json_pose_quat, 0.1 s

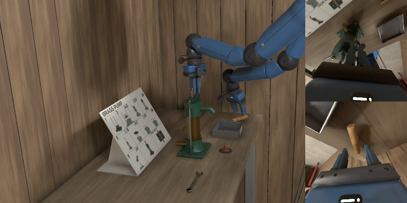R 462 -417 847, -20 -28 -94, 82 -57 0, 52. L 603 -46 1055, 0 0 -100, -65 -76 0, 12. Base. Camera 141 1584 1497, 37 -89 -27, -93 -37 -6
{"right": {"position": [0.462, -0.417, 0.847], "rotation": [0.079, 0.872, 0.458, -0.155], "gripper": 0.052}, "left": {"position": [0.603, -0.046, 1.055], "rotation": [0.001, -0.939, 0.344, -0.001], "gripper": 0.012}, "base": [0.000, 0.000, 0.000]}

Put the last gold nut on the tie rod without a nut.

{"left": {"position": [0.602, -0.046, 1.049], "gripper": 0.000}}
